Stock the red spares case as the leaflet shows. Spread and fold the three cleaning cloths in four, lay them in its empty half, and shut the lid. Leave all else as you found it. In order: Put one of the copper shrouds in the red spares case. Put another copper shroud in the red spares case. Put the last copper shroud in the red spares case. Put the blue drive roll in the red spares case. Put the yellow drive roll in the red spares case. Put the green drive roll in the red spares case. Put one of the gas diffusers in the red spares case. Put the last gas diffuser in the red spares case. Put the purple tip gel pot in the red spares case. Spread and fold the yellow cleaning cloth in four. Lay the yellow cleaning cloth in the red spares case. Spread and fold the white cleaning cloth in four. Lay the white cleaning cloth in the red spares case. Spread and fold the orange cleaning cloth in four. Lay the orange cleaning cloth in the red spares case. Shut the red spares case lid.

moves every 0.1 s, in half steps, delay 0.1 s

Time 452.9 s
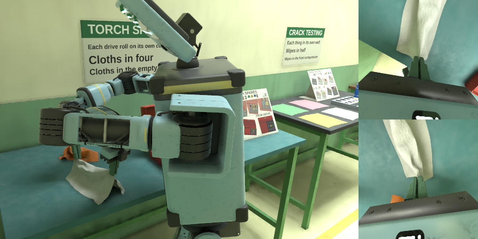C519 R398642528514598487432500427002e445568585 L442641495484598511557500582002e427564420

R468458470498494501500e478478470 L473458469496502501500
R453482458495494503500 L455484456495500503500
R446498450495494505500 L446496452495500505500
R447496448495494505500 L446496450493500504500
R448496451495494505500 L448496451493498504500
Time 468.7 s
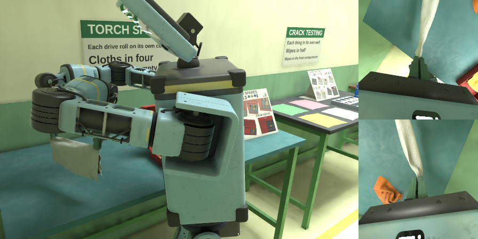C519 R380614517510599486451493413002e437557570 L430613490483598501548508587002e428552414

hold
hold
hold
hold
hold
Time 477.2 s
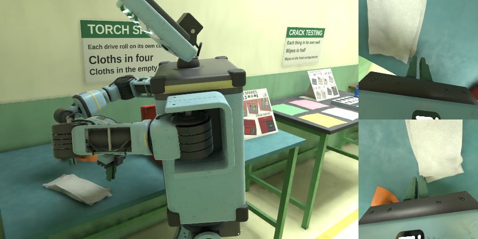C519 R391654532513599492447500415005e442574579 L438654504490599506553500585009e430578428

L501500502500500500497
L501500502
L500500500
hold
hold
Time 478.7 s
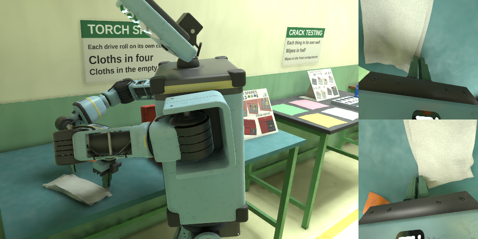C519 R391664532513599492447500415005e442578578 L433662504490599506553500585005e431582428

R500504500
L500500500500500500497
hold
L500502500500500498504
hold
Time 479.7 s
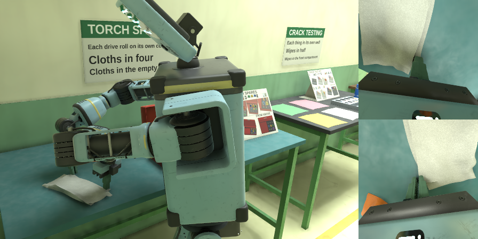C519 R391665532513599492447500415005e442579577 L433664504490599507553500585000e432583428

hold
R500502500 L500502500
R500504500 L500504500
L500504500
R500504500 L500502500
R500504500 L500502500
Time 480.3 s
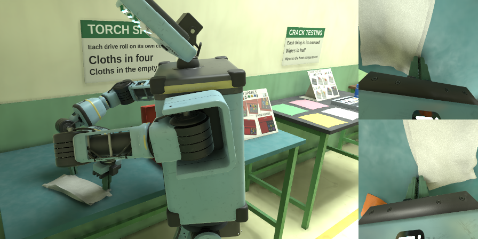C519 R391665532513599492447500415005e442579577 L433664504490599507553500585004e432584428

R502504499 L500504500
hold
R500502500
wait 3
L500502500
R500504500
L500504500
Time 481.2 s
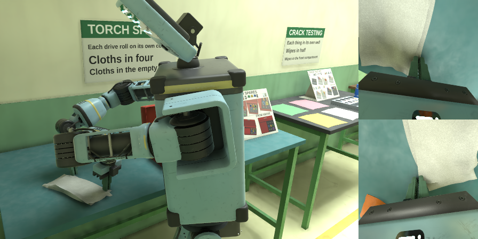C519 R391666532513599492447500415005e442580577 L433665504490599507553500585004e432584428

hold
L500504500
hold
R497504503 L502504499
R492504506 L507504496
R490504506 L510504494
R490504506 L508504492
R490504508 L508504492
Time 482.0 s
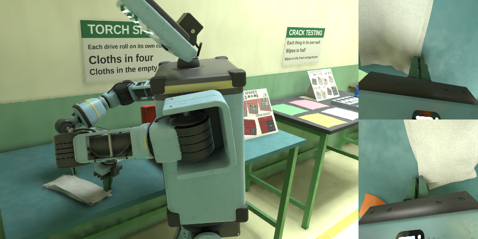C519 R390666533513599491448500415005e441580576 L434665503490599507553500585004e432584428

R490504508 L508504494
L505504495
hold
hold
hold
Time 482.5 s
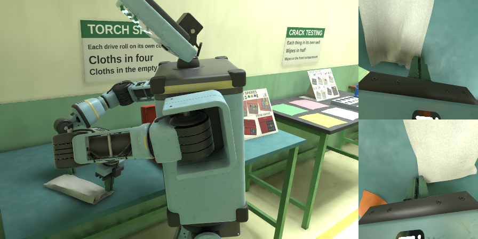C519 R388666534513599491447500415005e441580575 L436665502490599507553500585004e432584427

hold
R501470502 L502472500
R503442505 L503442503
R499448504 L501450504
R504484501
hold
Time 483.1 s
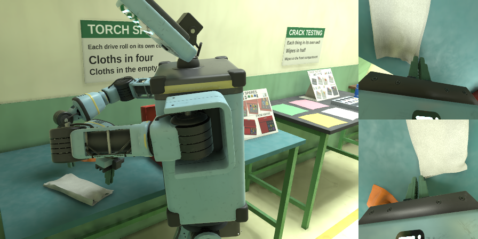C519 R389657535513599492447500415005e442576578 L437657502490599507553500585004e430579426

hold
hold
hold
R502492500500488502538 L495490488500488498540
R502484500499478506500 L487480476501474496500
R502480500498474508500 L484476472501468494500
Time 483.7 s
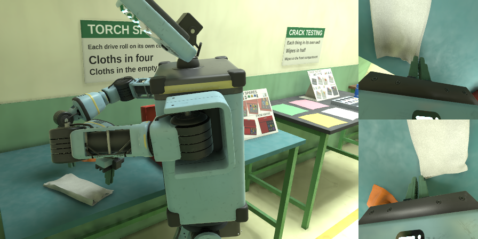C519 R389657535513599492450499413011e442576579 L436656501491599506550499586008e430579425

R502480499499472506500 L484478472502470492500
R502480499499472506500 L484478472502470492500
R502480500501472506500 L486478472501468494500
R504480501501472506500 L486478472501468494500
R504480499498472508500 L484478473501470494500
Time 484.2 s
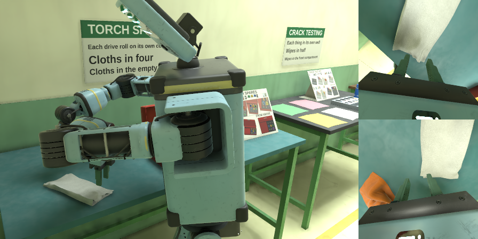C519 R389652535509599493471496404043e444573582 L432650495494600506526496597044e428577416

R505486497498474508500 L479486476502470492500
R509492496499472506500 L474496481502468492500
R512496493499472506500 L470502480502466492500
R513500491498472508500 L469502482501468494500
R514502491500472508500 L469500482501468494500e500498484
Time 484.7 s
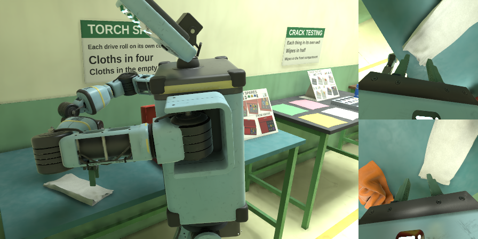C519 R392648534504600493501493400043e446571585 L426646488499600506493494600044e428577409

R516502492501470506500 L473500483502468492500
R514500491499470506500 L471500483502466492500
R514500491499472506500 L471502483501466494500
R514500491498472508500e506492508 L469502482501468494500
R514500491498470508500 L471500485501468494500
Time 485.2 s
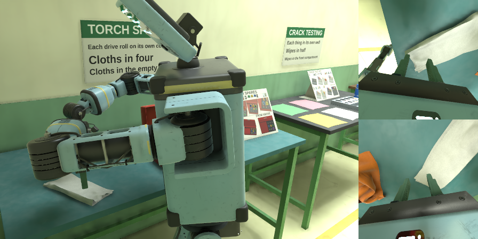C519 R395648531499600493528493404043e448571588 L418647483503600508462494592044e428578404

R515500487499470506500 L470502495501470494500
R518502486501472506500 L474504504501474494500
R521504482500472508500 L475504510501474494500
R526504477498470508500 L473504510501474494500
R528506476499470506500 L473506510501474494500
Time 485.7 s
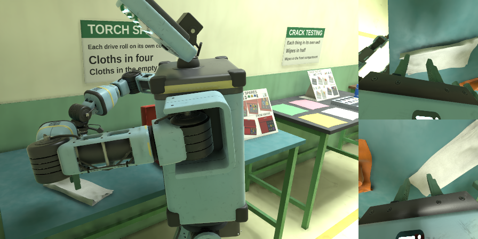C519 R400648528494599491553495416043e450570589 L410647483507599510438496578044e429579404

R526504475499470506500 L473504510501474496500
R527506474498470508500 L473504510501476496500
R527508472500472508500 L472506514501476496500
R530514460499476506500 L471514534501476494500
R530518454499480504500 L471520551501480496500
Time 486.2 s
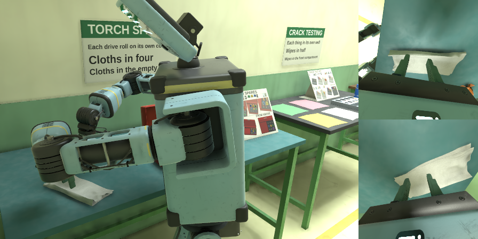C519 R407649521491599487573498432043e450571590 L403648485508599513423498563044e429581409

R520514470500488502500 L482516539500488498500
R507504489
hold
hold
hold
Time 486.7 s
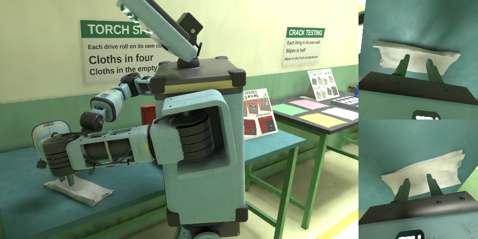C519 R412652514490598486581500441043e448573588 L398651493509599515415500553044e430583419

hold
R499514498 L499514504500498500500
R499528496 L501528506502498499500
R499536496498500501500 L502536507502498499500
R497532495 L501532506502498499500
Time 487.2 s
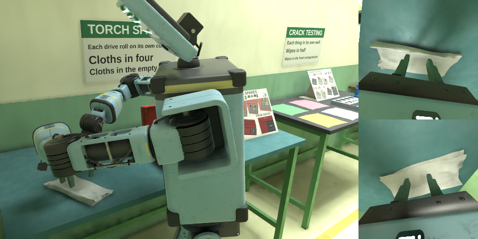C519 R411654514490598486581500441043e448574587 L398653494509598515415500553044e431585420

R499528496 L503528505
R499524496 L503526505
R499524498 L501522502
R499522498 L501522502
R499512498 L500514500
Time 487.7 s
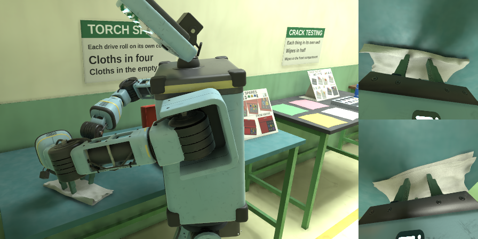C519 R411663513489598485581500441043e447579585 L399662495510598516415500552044e432589422

hold
R500500500
hold
hold
R500502500 L500504500
R500504500 L500506500
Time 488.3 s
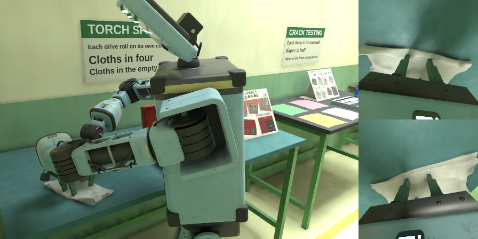C519 R411664512489598485581500441043e447579584 L399663495510598516414500552044e433590423

R500506500 L501506502
R498506500 L501506502
R499506498 L502508500
R500506498 L500508500
hold
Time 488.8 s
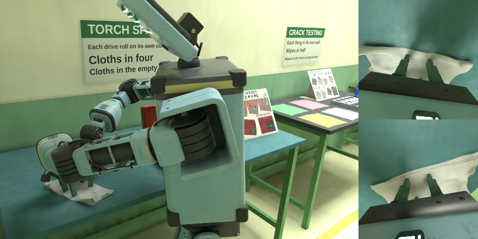C519 R411665512489598485581500441043e447580584 L399664495510598517414500552044e433591423

R500506500
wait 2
R500506500500500500497 L500508500500498500497
hold
R500504500500500500497 L500506500500500500497
hold
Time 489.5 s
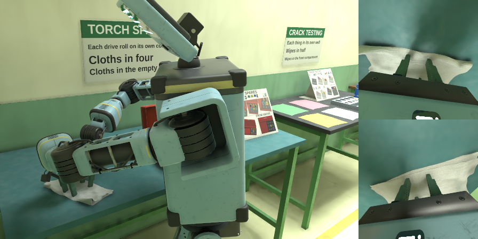C519 R411665512489598485581500441041e447580584 L399664495510598517414500551041e433591423

R500504502500500500497 L500506500500500500497
hold
R500506502500502500497 L500504498500500500497
hold
R500504502500500500497 L500506500500500500497
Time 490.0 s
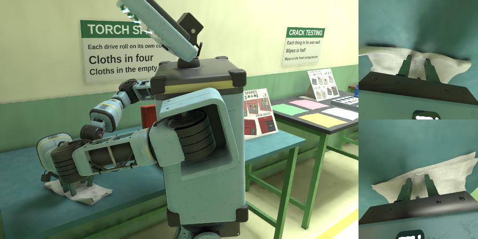C519 R411665512489598484581500441033e447580584 L399664495510598517414500551034e433591423

hold
R502506500500500500497 L500506500500500500497
hold
R500506500500500500497 L500508500500500500497
hold
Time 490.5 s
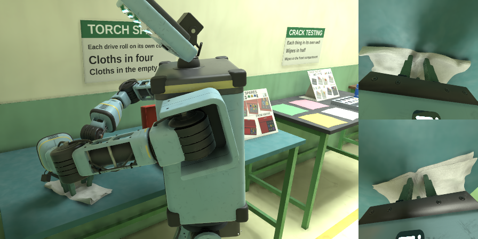C519 R411665512488598484581500441027e447580584 L399664495509598517414499551028e433591423

R500506502500500498497 L500508498499500498497
hold
R500506502500500500497 L500506500500500500497
hold
R502506500502500500497 L500508498500500500497
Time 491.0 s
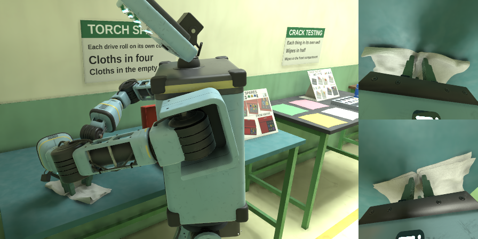C519 R411665512489598484581500441020e447580584 L399664495510598516414500551021e433591423

hold
R500506502500500498497 L500508498500500500497
hold
R500506502500500500497 L499508498498500500497
hold
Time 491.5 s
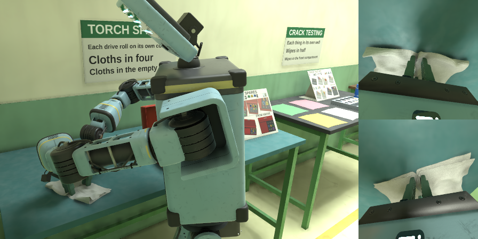C519 R411665512489598485581500441015e447580584 L399664495509598517414499552017e433591423

R501506502500500500497 L499508498500500500497
hold
R500508500500500498497 L500506498500500500497
hold
R500506502500500500497 L498508500498500500497
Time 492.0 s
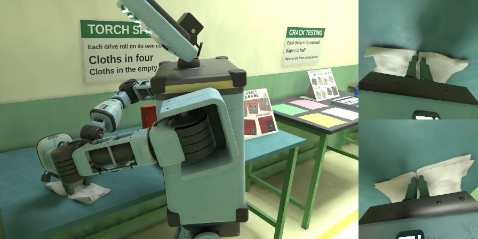C519 R411665512488598484581500441007e447580584 L399664495509598517414499552011e433591423

hold
hold
hold
R501508502
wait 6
R501506502
L499506498
R500508502
hold
